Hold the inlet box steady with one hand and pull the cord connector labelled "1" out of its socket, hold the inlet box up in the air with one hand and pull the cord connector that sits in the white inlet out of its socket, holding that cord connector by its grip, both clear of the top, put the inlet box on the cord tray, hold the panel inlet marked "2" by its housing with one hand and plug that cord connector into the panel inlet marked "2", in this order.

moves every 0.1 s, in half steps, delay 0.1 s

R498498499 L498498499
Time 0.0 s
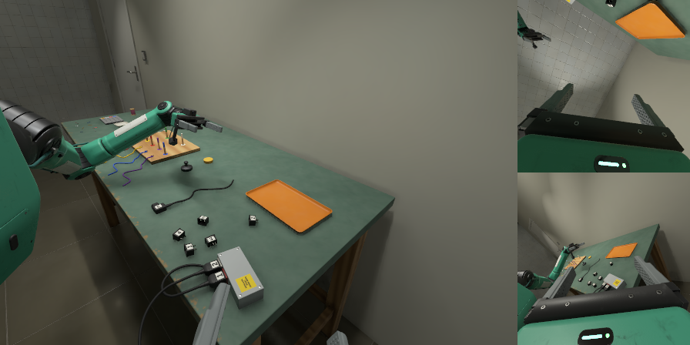C529 R507562282510507599592538488110e442628214 L460574447582507443553526580110e338607442

R498492499 L498492499
R497478497e502480500 L497478497e502480501
R497464497e500464500 L499462496e502462501
R497454497e500456500 L497452497e502454501
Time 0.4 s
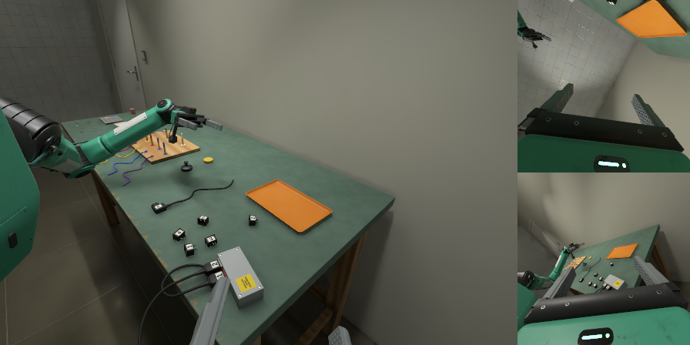C529 R507557282510507599591538488110e442623214 L460569447582507443553526580110e338603442

R498454499e502456501 L498452499e502456501
R498458499e499458502 L498458499e502458500
R498474499e496470501 L500474498e500468498
hold
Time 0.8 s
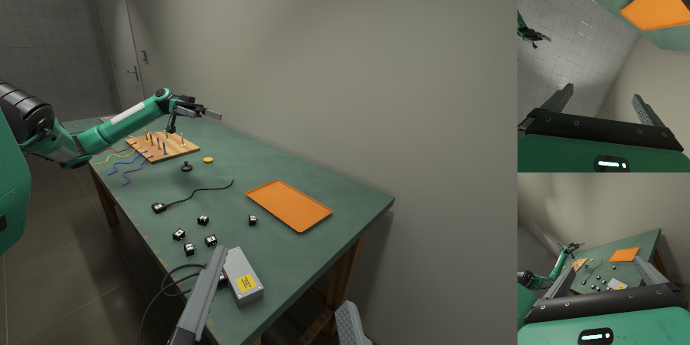C529 R507550282510507599592538488110e442616215 L460561447582507443553526580110e338596442

R499498496
L498496499
hold
hold
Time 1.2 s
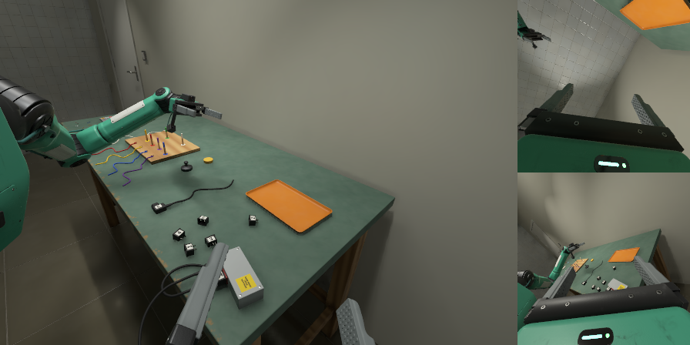C529 R507549282510507599591539488110e442615214 L460561447582507443553526580110e338594442

R496498499
R495498505498500500500
R492498518495498503500
R488498534491496506500
R483500548487494507500
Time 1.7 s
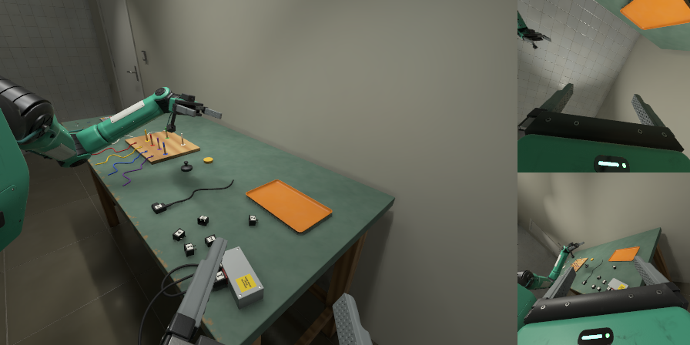C529 R506549285509510599591540488110e444614215 L460561447582507443553526580110e337594442

R477504562484494510500
R469504574480496511500
R463508582474496513500
R458512585471496514500e544462511
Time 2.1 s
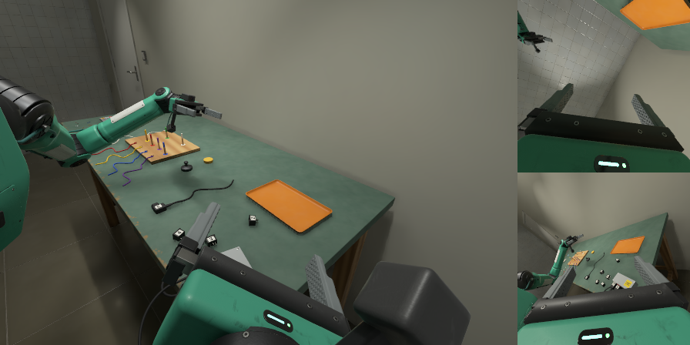C529 R502550298505522598588545486110e448610216 L460561447582507443553526580110e337594442

R452518587468500512500e546458511
R446526586466502511500e547454513
R441534583463506509500e547450515
R439540576463510508500e547444513
